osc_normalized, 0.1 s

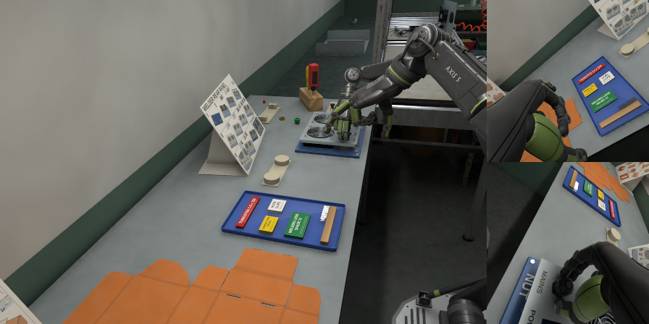R 496 -283 71, -2 0 -100, 18 98 0, 32, tips 15 23 124, 23 70 126, 6 70 125, -10 40 66, -21 39 60. L 403 265 329, -1 -1 -100, -100 1 1, 61, tips 14 -6 125, 19 -31 88, 4 -132 119, -9 -33 68, -19 -34 62. Base. Camera 373 1095 690, 33 -82 -47, -94 -34 -7

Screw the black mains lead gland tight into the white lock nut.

[0.000, 0.000, 0.000, 0.000, 0.000, 0.000, 0.45, -0.001, 0.024, 0.006, 0.000, -0.037, 0.000, 0.006, -0.034, 0.000, 0.000, 0.000, 0.000, 0.000, 0.000, 0.000, 0.000, 0.000, 0.000, 0.000, 0.000, 0.000, -0.27, 0.000, 0.000, 0.000, 0.000, 0.000, 0.000, 0.000, 0.000, 0.000, 0.000, 0.000, 0.000, 0.000, 0.000, 0.000, 0.000, 0.000, 0.000]
